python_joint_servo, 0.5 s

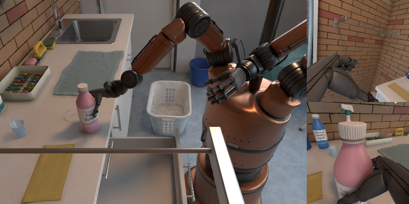R joints -26 50 -52 99 63 -17 32, 629 -364 1009, 73 3 -68, 4 -100 0, 79, tips 13 -7 104, 18 85 105, 3 85 105, -10 85 102. L joints -23 -1 6 143 39 -43 20, 446 44 1210, 65 -63 -43, -75 -63 -21, 81, tips 13 10 103, 18 -89 104, 3 -89 105, -11 -90 102. Torso joints 126. Camera 993 369 1613, -57 -57 -59, -71 71 0
right.servo_j([-0.446, 0.873, -0.914, 1.726, 1.101, -0.288, 0.559])
right.gripper.move(0.079)
right.move_thumb(0.013, -0.007, 0.104)
right.move_index(0.018, 0.085, 0.105)
right.move_middle(0.003, 0.085, 0.105)
right.move_ring(-0.010, 0.085, 0.102)
left.servo_j([-0.406, -0.013, 0.099, 2.490, 0.686, -0.755, 0.346])
left.gripper.move(0.081)
left.move_thumb(0.013, 0.010, 0.103)
left.move_index(0.018, -0.089, 0.104)
left.move_middle(0.003, -0.089, 0.105)
left.move_ring(-0.011, -0.090, 0.102)
torso.move(0.126)

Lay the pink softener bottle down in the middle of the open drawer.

right.servo_j([-0.435, 0.887, -0.908, 1.710, 1.105, -0.286, 0.562])
right.gripper.move(0.073)
right.move_thumb(0.013, -0.005, 0.104)
right.move_middle(0.003, 0.076, 0.105)
right.move_ring(-0.010, 0.076, 0.102)
